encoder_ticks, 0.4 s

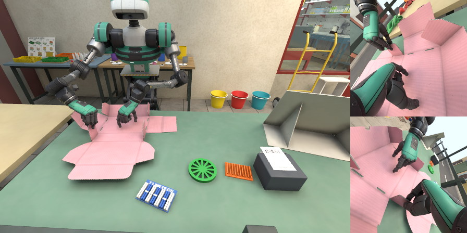R joints 61 20 -34 55 72 -80 -80, 627 -138 849, 19 -1 -98, 0 100 -1, 0, tips 15 39 124, 18 52 126, 7 44 70, -9 40 62, -21 39 56. L joints 39 18 -42 90 44 -67 -14, 519 2 796, 0 0 -100, -58 81 0, 50, tips 15 -3 124, 15 -92 125, 6 -44 73, -9 -40 65, -22 -39 59. Torso joints 249. Base. Camera 1253 250 1297, -85 2 -53, 2 100 1
2737,2271,1658,2677,2863,1139,1135,0,15,39,124,18,52,126,7,44,70,-9,40,62,-21,39,56,2495,2258,1571,3076,2546,1283,1885,50,15,-3,124,15,-92,125,6,-44,73,-9,-40,65,-22,-39,59,249,0,0,2048

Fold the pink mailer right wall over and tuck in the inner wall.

2613,2363,1681,2935,2856,1155,1220,0,17,58,117,20,31,117,7,44,65,-9,40,58,-20,40,53,2485,2258,1566,3060,2541,1296,1877,51,15,-1,125,15,-91,126,6,-44,72,-10,-40,64,-21,-39,59,249,0,0,2048
